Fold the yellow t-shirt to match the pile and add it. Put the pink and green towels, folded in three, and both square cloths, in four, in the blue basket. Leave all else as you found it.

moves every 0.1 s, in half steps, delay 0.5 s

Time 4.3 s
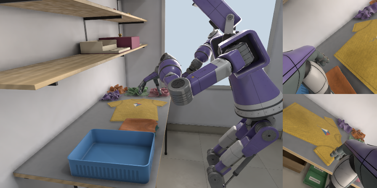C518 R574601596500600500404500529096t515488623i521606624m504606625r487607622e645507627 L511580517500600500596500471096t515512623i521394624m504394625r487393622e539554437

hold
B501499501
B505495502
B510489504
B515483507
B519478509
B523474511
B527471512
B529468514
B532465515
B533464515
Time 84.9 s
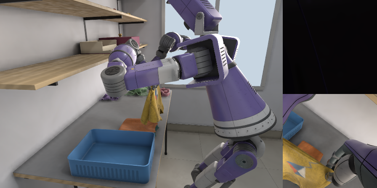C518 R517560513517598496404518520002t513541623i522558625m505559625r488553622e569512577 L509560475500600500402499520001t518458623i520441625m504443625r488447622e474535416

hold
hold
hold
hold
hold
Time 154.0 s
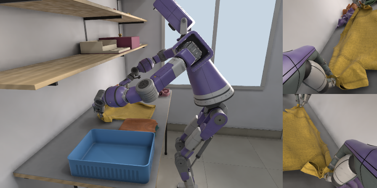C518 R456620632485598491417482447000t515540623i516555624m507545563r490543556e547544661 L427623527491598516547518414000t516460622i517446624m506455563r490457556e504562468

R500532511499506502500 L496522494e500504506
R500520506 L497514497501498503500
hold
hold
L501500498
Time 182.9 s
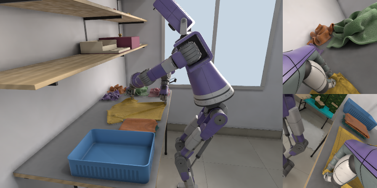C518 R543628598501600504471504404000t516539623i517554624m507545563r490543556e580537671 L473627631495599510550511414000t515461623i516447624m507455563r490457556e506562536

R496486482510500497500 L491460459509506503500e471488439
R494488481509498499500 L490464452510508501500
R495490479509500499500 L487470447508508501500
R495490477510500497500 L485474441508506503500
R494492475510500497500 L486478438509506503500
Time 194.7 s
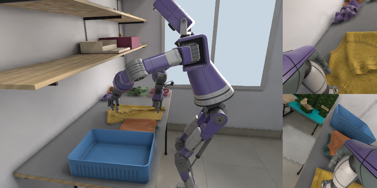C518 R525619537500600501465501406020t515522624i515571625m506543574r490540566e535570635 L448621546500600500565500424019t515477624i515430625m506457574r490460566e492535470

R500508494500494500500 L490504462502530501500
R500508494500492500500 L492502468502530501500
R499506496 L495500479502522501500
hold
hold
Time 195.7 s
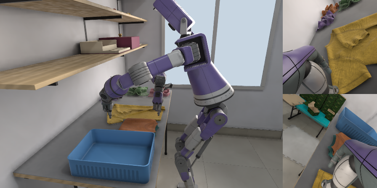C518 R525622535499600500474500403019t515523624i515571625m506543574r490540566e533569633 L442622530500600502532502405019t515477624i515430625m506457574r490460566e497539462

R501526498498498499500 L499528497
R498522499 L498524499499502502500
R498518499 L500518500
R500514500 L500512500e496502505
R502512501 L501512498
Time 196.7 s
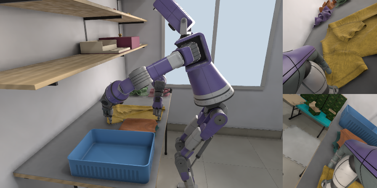C518 R526632534500600499475499403019t515523624i515571625m506543574r490540566e536573633 L442632529499600501531502405019t515477624i515430625m506457574r490460566e497546465

Li500499501
Ri500499500 Lt500499500i500500501
Rt501507499i501492498m500500499r500500499 Lt501493499i501505499m500500499
Rt501513498i501486497m500500497r500500497 Lt501485497i501512497m501500497r500500497
Rt502517496i502484496 Lt501482495i502517495
Rt501515496i501488497m500500497r500500497 Lt501486496m500500497r500500497
Rt501511497i501492498m500500497r500500497 Lt501491498i501508498m500500497r500500497
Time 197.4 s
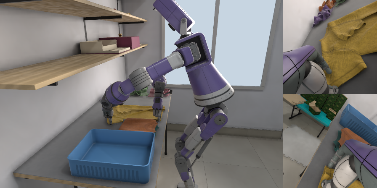C518 R526632534500600499475499403019t515523624i515571625m506543574r490540566e536573632 L442633529499600501531502405019t515477624i515430625m506457574r490460566e497546465

Ri500495499m500500497 Lm500500497
Rt500506499m500500497r500500497 Lt501494499i501505499m500500497r500500497
Rt501507498i501493498m500500497r500501497 Lt501493498i501507498m500500497r500499497
Rt501508498i502492498m500500497 Lt501492498i501508498m500500497
Rt501509497i502491497m500500497r500501498 L500502500m500500497r500499498
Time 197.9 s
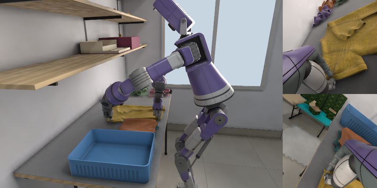C518 R525633534500600499475499403000t516538621i517554622m506543570r490540562e536573632 L443633529499600501531502405000t516461621i517444622m506457570r490460562e497546465

R500502500i501491497m500500497r500501498 Lt501491497i501509497r500499498
Rt500510497i501490496m500501498 Lt501490497i501510497m500499498
Rm500501498r500501499 Lr500499499
Rm500501499r500501499 Lm500499499r500499499
Rt501511497 Lt501488496i502511496
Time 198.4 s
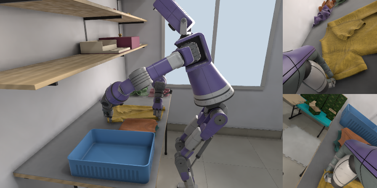C518 R525633534500600499475499403000t516539622i518554623m506544565r490541558e536573632 L442633529499600501531502405000t516460622i517444623m507457565r490459558e497546465

hold
Ri502489496
Rt501511496
Ri502488495
hold
Li502512496
L500500500
R500498500497500501500 L499492502498500499500t501487495
R500496500496500501500 L499480502i502512495
R499492502493500502500 L501470504496500499500t501486495
R501490503493500502500 L502466507496502499500
R501490503493500502500 L503464514496502499500
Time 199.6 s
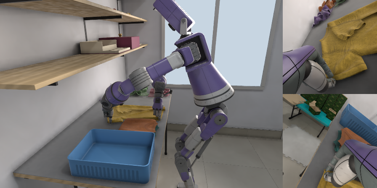C518 R525633535500600499475499403000t516540623i518555624m506545563r490543556e536573632 L443633529499600501531502405000t516460623i517445624m507455563r490457556e497546465

R501490504493500502500 L503462516496502499500
R502488507493500502500 L505460523496502499500
R502488507493500502500 L506460530496502499500e485462514
R501488509493500502500 L508460537494502498500
R503488510490500503500 L508464537494502498500
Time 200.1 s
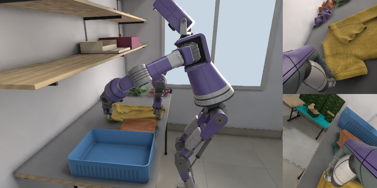C518 R526631535499600494475494403000t516540623i518555624m506545563r490543556e538573635 L443626530500600499530499405000t516460623i517445624m507455563r490457556e495540465

Re506492513 L506478525
hold
L502500501
hold
hold
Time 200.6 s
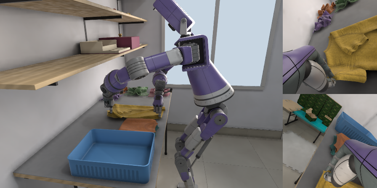C518 R526628536497599488475487404000t516540623i518555624m506545563r490543556e541571640 L444616537501600495528495404000t516460623i517445624m507455563r490457556e492531468

hold
hold
R500494506497500501500 L505486523498502499500
R502488511496500501500 L511470546496502499500
R505488517491502501500 L515468560496502499500
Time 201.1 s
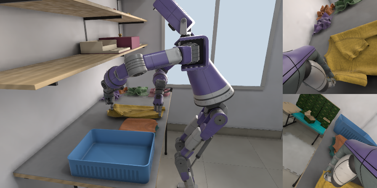C518 R526627537496599486475485404000t516540623i518555624m506545563r490543556e541571640 L445614539501600494528494404000t516460623i517445624m507455563r490457556e491530469

R505492517490502503500 L516476563494502498500e483474547
R503496516490500503500 L517482566494504498500e482476557
R503496516490500503500 L516488569494504498500
R505500517490500503500 L517496570494502498500
R505500517490500503500 L517502570494502498500
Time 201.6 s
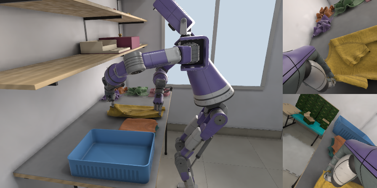C518 R526625539496598482475482405000t516540623i518555624m506545563r490543556e543569643 L447609547502600492527492404000t516460623i517445624m507455563r490457556e489527474

R505502517491500501500 L516508567494502498500
R505504517491500501500 L515514565496502501500
R503504514490500503500 L515520560496502501500e498508565
R503506514490500503500i501487495 L514524556496502499500e501512564
R504508512490500503500 L512528549496502499500
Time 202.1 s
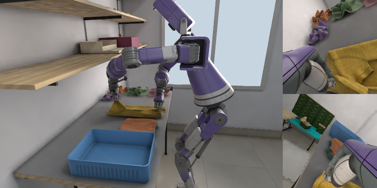C518 R527625543493596474475473407000t516540623i518555624m506545563r490543556e549567649 L451607565503599486524486404000t516460623i517445624m507455563r490457556e485524489

R502510511491500501500 L510532542494502498500
R501508509491500501500t501511496 L510534538494502498500
R502508507493500502500t501512496 L508534532496502501500
R502510505493500502500 L504534525496502501500
R502510505492500504500 L504534518
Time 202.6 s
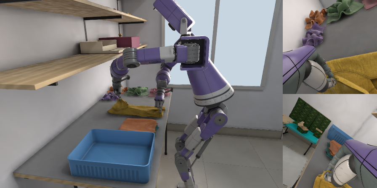C518 R528626546491593466476464410000t516540623i517555624m506545563r490543556e554565653 L455612580504598482522481404000t516460623i517445624m507455563r490457556e485527506

R501508504493500502500 L503532514498502499500
R499508502495500502500 L503530510498502499500
R499508502495500502500i502486495 L501528504496502499500
R500506500496500501500 L501524503
R502504501 L499514502
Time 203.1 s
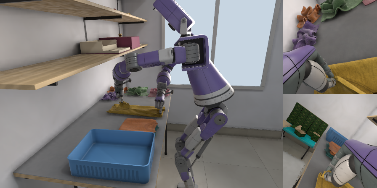C518 R529628548489590459476457413000t515540623i516555624m506545563r490543556e556565654 L457621588505597477520477405000t516460623i517445624m507455563r490457556e488536517

Rt502513495i503486494 L500506500499500502500
L500500500
hold
hold
Ri501486494
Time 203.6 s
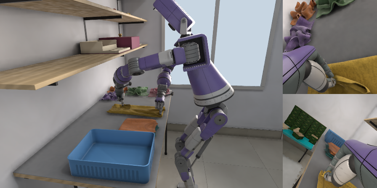C518 R529630548488588455477453415000t515540623i516554625m506545563r490543556e557565654 L457628590506597475518475405000t516460623i517445624m507455563r490457556e490542522

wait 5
R498498499507500498500t501513495 L501500498504500499500
R499496497514500497500t501511496i502489495m500500501r500500501 L501498496508500501500t500489496i501510496m500500501r500500501
R499494496518500496500t500501499i500498498m500498504r500499505 L502498494510500501500t500499499i500501499m500502504r500501505
R499494497521500495500t499495501i499504500m500497507 L502496494510500501500t499505501i499496501m500501506r500503507e492490476
R499496497521498495500t500487502i499511501m500499506r500497507 L501496496512500502500t499513501i498488501m500500509r500501506
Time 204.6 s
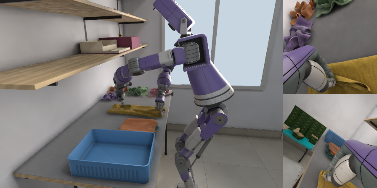C518 R529630548488589455477454415000t516540623i517554625m506545563r490543556e557565654 L457628590505597475519474405000t516460623i517445624m507455563r490457556e490541522

R499496497518498496500t500483501i499516501m500500504r500498507 L501496498510500501500t499517501i498485501r500501506
R501498498510500497500t500489501i499511501m500500502r500499505 L501498498506500500500t500511501i499490501m499500505
R500498500505500498500t500496500i500504500m500500502 L502500501t500504500i500497500
R502500505507500498500i500499500m500500502 L507502509504500501500
R503500510510500497500m500500502 L512502515506502502500
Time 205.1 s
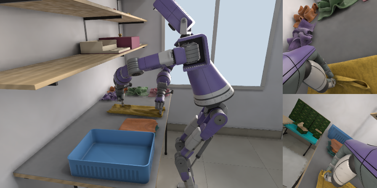C518 R529629548491594468476467409000t515538623i516557624m507542568r490542560e553565653 L458627589504598482519482403000t515462623i516443625m507457568r490459561e488540516

R503502514512500496500m500500502 L515502518508502501500
R503502516514500497500m500501502 L516500521508504501500
R504502518514500497500 L519500524508504503500
R506502519514500497500 L520502526508502503500
R506502519514500497500 L519502524506502500500
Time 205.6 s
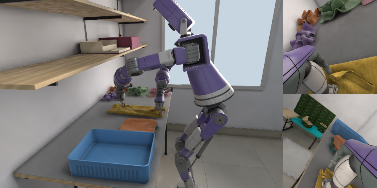C518 R529629549494597478475477406016t515525624i515569625m507543572r490540566e550564652 L459627590503599488519488403016t515475624i515432625m506457574r490460566e488540514

R504500518514500497500 L518502521506502500500
R504500518514500497500 L515500518508502501500
R502500518512500496500t500499500i500501500 L514498515508502501500t500501500i499499500
R498494516508502496500 L509492512
R494486517503506499500t500498500i500502500 L505484510502498501500t500502500i500498500
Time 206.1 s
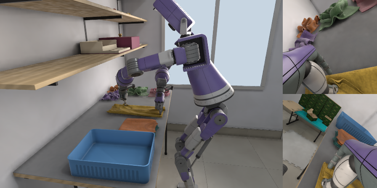C518 R530629554497599490475489404016t515525624i515568625m507543574r490540566e549562653 L463628596501600495516495402016t515475624i515432625m506457574r490460566e489542515

R487474519502506501500 L505472510500496500500
R484466520500506500500t500498500i500502500 L506464508500496500500t500502500i500498500
R479464522500506500500 L504458506500496500500
R478466526500508500500 L504458501500494500500i500498500e493468491
R479466529500510500500 L503462492500494500500e492476480
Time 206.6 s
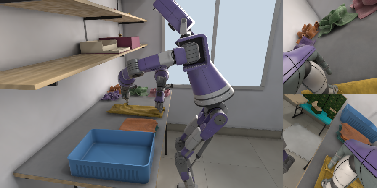C518 R531628559500600499473499404017t515524624i516569625m507543574r490540566e548560654 L466627601500600500515500401017t515476624i515431625m506457574r490460566e489541516

R478468532500512500500t500499500i499501500 L502464482500494500500e492482469
R478470539500514500500 L501462468500494500500e490476458
R476468544500514500500 L499462455500494500500t500501500
R474468550500514500500 L498462440498494499500
R472468554500514500500t500499500i500501500 L498462429498494499500i499499500
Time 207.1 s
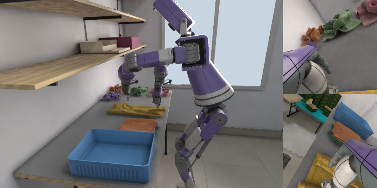C518 R526620565500600500467499406020t515522624i516571625m507543574r490540566e550552659 L468617602500600500520500402020t515478624i515429625m506457574r490460566e487533514

R472468556500516500500 L497462420501494498500e500462422
R471468558500516500500 L495462413501494498500
R472468560500514500500 L494462409500494500500
R472470560501514498500t500499500 L496464405498494499500t500501500
R473470558501514498500 L496464405498494499500e525468413
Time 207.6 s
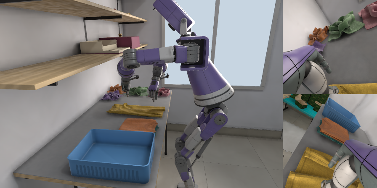C518 R519611577500600499456499410021t515522624i515572625m507543574r490540566e558542666 L467607591500600500525500403021t514478624i515428625m506457574r490460566e484525499

R473472558502514501500i500501500 L496466405498494499500i500499500e531472413
R476474555502514501500 L496470411499494497500e535478419
R477476551500516500500t500499500 L494470415501494498500t500501500e540480425
R478478549500516500500 L494472421500494500500t501501500
R480480544500514500500i500501500 L497478431498494499500i500499500
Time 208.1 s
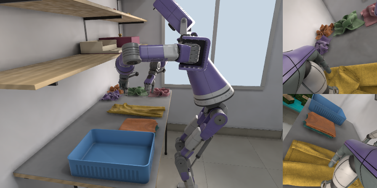C518 R512603592500600499443499417022t515521624i515573625m507543574r490540566e568533671 L466596567500600500531500405022t514479624i515427625m506457574r490460566e489516475

R483482536500514500500 L497480444498494499500
R485486529500514500500 L497482454500494500500t500501500
R492492516 L499490474
hold
hold
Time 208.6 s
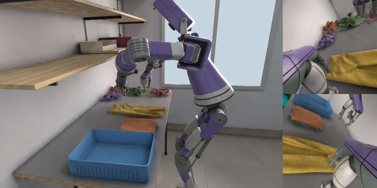C518 R505596606500600499433499426024t515520624i515574625m507543574r490540566e575528672 L465588544500600501536501407023t515480624i515426625m506457574r490460566e499512456

hold
R477508494502508501500i500499500 L489510513498496499500t500499500i500501500
R453516489503514499500 L477522528498492499500
R434522487501514498500 L469530540498492499500
R427524489500514500500t500501500i500499500e428514487 L465532545500492500500e466506554
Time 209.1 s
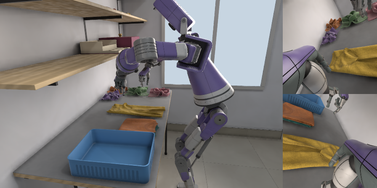C518 R503593611500600499427499431024t515520624i515575625m507543574r490540566e577527672 L465586536500600500539500408025t515481624i515425625m506457574r490460566e503512451

R421524484500516500500 L464534549500490500500
R416524485500516500500 L460536552500490500500
R409526482500514500500 L456538557500490500500t500495499i500505499m500500499r500500499
R408530484502514501500t500501500i500499500 L455542554499492502500t500499500i500501500m501500500r500500501
R411530483502514501500 L458542553499492502500t500496500i500504500r500500499
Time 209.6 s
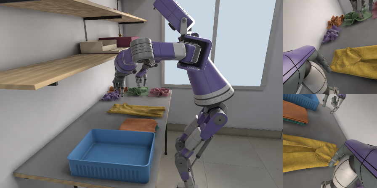C518 R493597609501600500422500438024t515520624i515574625m507543574r490540566e564530670 L460590543501600499544499410023t515480624i515426625m506457574r490460566e496513460

R414530484502516501500 L460540552500490500500t500502501i500499501m500500501r500500501
R418530486502516501500e438518454 L461540550500490500500i500499500e484530569
R423532485500516500500i500499500e443516452 L462542546499492502500t500502500i500499500e489530566
R432530488499514502500 L466540541499492502500e494532559
R442530490501514503500 L471538534500490500500e496534552
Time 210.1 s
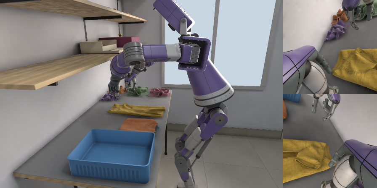C518 R470604605502600500414502449022t515521624i515573625m507543574r490540566e544537661 L449601557501600499551498414020t515478624i515428625m506457574r490460566e488520477

R456528493502516501500 L476536525500490500500e499530544
R468528495502514501500 L481532519499492502500
R479528499500508500500 L487532512t500499500
R487530500 L491532507
R491530501 L494530504
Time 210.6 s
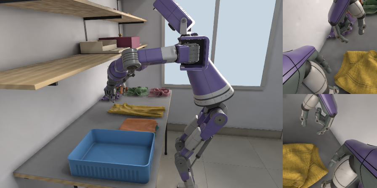C518 R449612601502600500408502461021t515521624i515572625m507543574r490540566e529542649 L439611569502600498558498419021t515479624i515428625m506457574r490460567e485529494

R494530500 L494528504
R496524501 L495524502
R496520499 L497520503
L497510501
R500504500
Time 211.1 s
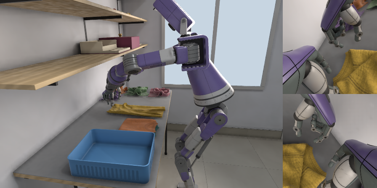C518 R443620600502600501405503469021t515521624i515572625m507543574r490540566e525546643 L435620573501600498562497421021t515478624i515428625m506457574r490460567e486536501

hold
hold
R500506500 L500506500
R503512499 L503510499
R504516495 L504514499
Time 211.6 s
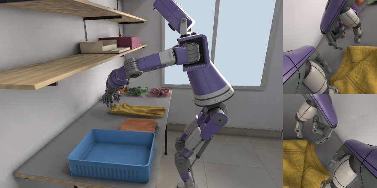C518 R442625600502600501405502469021t515521624i515572625m507543574r490540566e525549641 L435625573501600498562498421020t515478624i515428625m506457574r490460567e487540503

R504516495501502503500 L505516498502498501500
R503516497 L504518499
R503514497 L503516499
R501512498 L502512501
R500512500 L500510500
R500512500 L500510500
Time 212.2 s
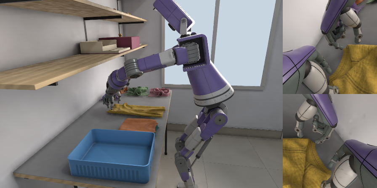C518 R442627599502600501405502469021t515521624i515572625m507543574r490540566e525550640 L435627573501600498562498421020t515478624i515428625m506457574r490460567e487541503

R502512501 L500512500
R500508500t500501500 L500510500
R500506500 L500506500
L500504500
Lt500501500
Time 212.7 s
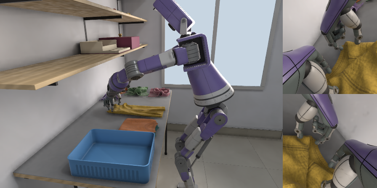C518 R443631599501600501405501470021t515521624i515572625m507543574r490540566e525552639 L436631573501600499562498422020t515478624i515428625m506457574r490460567e488544504

hold
Rt500503500i500497500 Lt500498500i500502500
Rt500505499i500495499 Lt500496500i500504500r500500499
R499504502t501513497i501488497m500500497r500500497 Lt501488498i501512498m500500497r500500497
Rt502520495i502482495 Lt502481495i502519495
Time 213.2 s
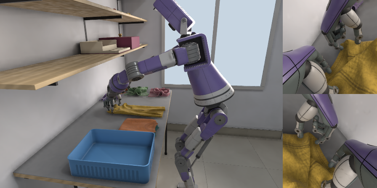C518 R443632599501600501405502470021t515521624i515572625m507543574r490540566e525553638 L436632573501600499562498422021t515478624i515428625m506457574r490460567e488545504

Rt502519495i502484495m500500497r500500497 Lt501480495i502518495m500500497r500500497
Rt501514496m500500497r500500497 Lm500500497r500500497
Rt501508498i501494499m500500497r500500497 Lm500500497r500500497
Rt501508498i501494499m500500497r500500497 Lt500491498i501508498m500500497r500500497
Rt501509498i501492498m500500497r500500497 Lt501489497i502510497m500500497r500500497
Rt501511497i502491497m500500497 Lt501488496i502511496m500500497
Rt501512497i502490497m500500497r500501498 L500502500t501487496i502512496m500500497r500499497
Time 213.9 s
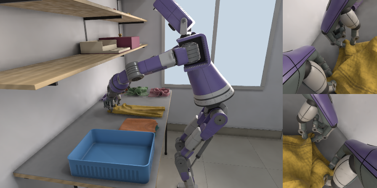C518 R443633599501600501405502470000t516538621i517554621m507543571r490540563e525553638 L436633573501600499562498422000t516463621i517445622m506457571r490460563e488545504

R500502500t501512496i502489496m500500497r500501498 Li502513495m500500497
Rt501513496i501488496 Lm500499498
Ri501487495m500501498r500501499 Lt501486495i502514495m500499498r500499499
Lm500499499
Rt501515495i502487495r500501499 Lm500499499r500498499
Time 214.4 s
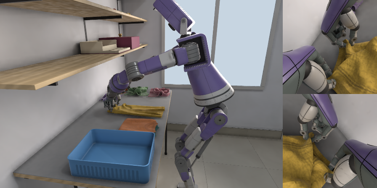C518 R443633599501600501405501470000t516539622i517554623m507544566r490540558e525553638 L436632573501600499562498422000t516462622i517444623m506457566r490460559e488545504

Rr500501499 Lt501485495i502515494
Ri502486494
Ri503485494
Lt500484494i501516493
hold
Rt501516494 Lt501484494
hold
R500498500 L500498500
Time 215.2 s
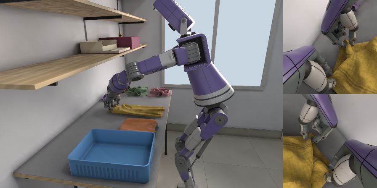C518 R443632599501600501405501470000t516539623i518554624m507545563r490543556e525553638 L436632573501600499562498422000t516462623i516445624m506455563r490456556e488545504

R500488500499498502500 L500486500
R503476499 L500474500502502501500e491474488
R504466499497498501500i501484493e504478518 L503466499504502501500e491468484
R507462498497498501500e504476518 L507464498
R507458498499498504500e509476522 L510460497502502501500
R511460498499496504500 L514460497502502501500
R515456499 L515456495504502501500
R520454497497498501500 L518452496503502503500
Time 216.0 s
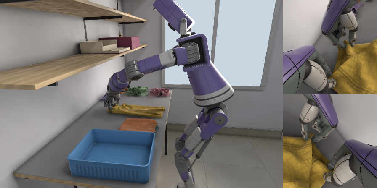C518 R443629599500600501405500469000t517539623i518554624m507545563r490543556e526551641 L436629573501600500562499421000t516462623i516445624m506455563r490456556e487541502

R525454494497496503500 L525454494504502501500
R528454493499496504500 L528454493504502501500
R532454492499496504500 L533454491504502501500
R537456492 L539454491504502501500
R543456492497496503500 L544456490504502501500e506474460
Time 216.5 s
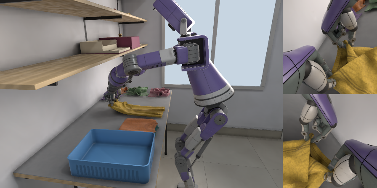C518 R446618598498600499406497466000t516539623i516554624m507545563r490543556e529545648 L439618572499600502560502420000t516462623i516445624m506455563r490456556e485531495

R548458490497496503500 L549460488504504501500
R553460489497496503500 L553460487504504501500
R558464487499496504500e532482524 L558464487503502503500
R560468485499496504500 L560468485503502503500
R564472487497496503500 L563472484504504501500
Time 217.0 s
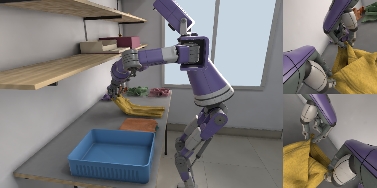C518 R454605596494600498407494464000t516539623i516554624m507545563r490543556e536541655 L447605570497600506559506420000t516462623i516445624m506455563r490456556e486525484

R567478486497496503500 L566478483504504501500
R558484487499496502500 L558484487
R531492492 L532492492
hold
R499502502498500499500
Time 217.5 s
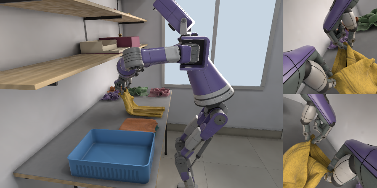C518 R469595593490599495409489460000t516539623i516554624m507545563r490543556e546537663 L463595567494599509557511418000t516462623i516445624m506455563r490456556e490523471

hold
hold
hold
hold
hold
